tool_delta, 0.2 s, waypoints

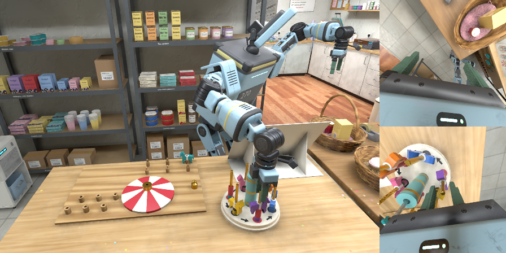R 231 576 650, -1 100 0, 9 1 -100, 33. L 861 347 1450, 0 100 0, -69 0 -72, 110. Base. Camera 727, -1 44 90, 100 2 0

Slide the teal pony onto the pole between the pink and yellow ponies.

R492494465 L500500500
